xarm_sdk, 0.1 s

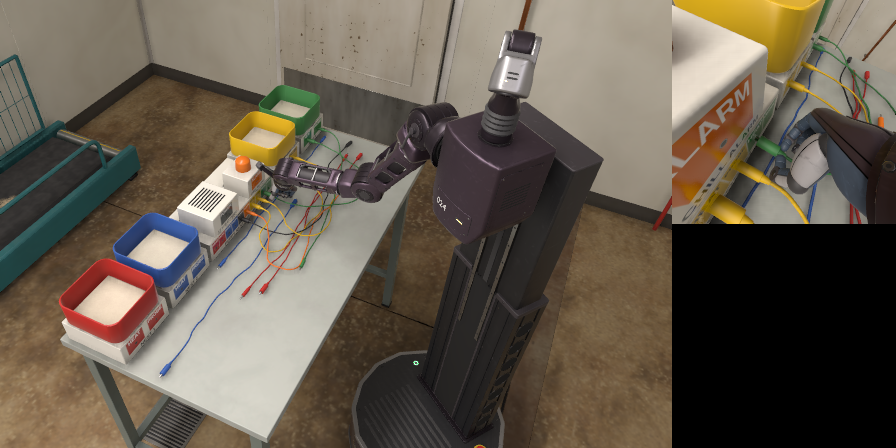R 268 -621 25, 41 -16 -90, -78 -58 -24, 2, tips 15 26 91, 16 46 92, 6 37 63, -8 34 55, -18 33 50. Base. Camera 791 651 1262, -36 -61 -70, -88 48 4
arm.set_servo_cartesian([267.5, -620.6, 25.5, -164.8, -21.2, -58.9])
arm.set_gripper_position(23)
arm.move_thumb(14.5, 26.5, 90.8)
arm.move_index(15.5, 46.0, 92.2)
arm.move_middle(5.7, 36.6, 62.6)
arm.move_ring(-8.0, 34.0, 55.2)
arm.move_little(-17.7, 32.8, 50.2)
base.move(0.0, 0.0, 0.0)

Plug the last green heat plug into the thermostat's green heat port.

arm.set_servo_cartesian([273.7, -627.2, 26.9, -164.8, -21.3, -58.8])
arm.set_gripper_position(0)
arm.move_thumb(15.5, 35.5, 86.8)
arm.move_index(17.5, 39.0, 87.2)
arm.move_middle(5.7, 36.6, 59.6)
arm.move_ring(-8.0, 34.0, 52.2)
arm.move_little(-17.8, 32.8, 48.2)
